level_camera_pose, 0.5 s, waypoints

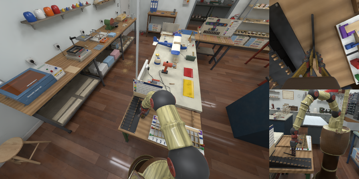R 98 1018 411, 0 100 0, 75 0 -67, 7. Base. Camera 1040, 0 78 62, 100 0 0
R524755353500600500575500433007 B500500500

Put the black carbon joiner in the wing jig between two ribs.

R524741351500600500565500424000
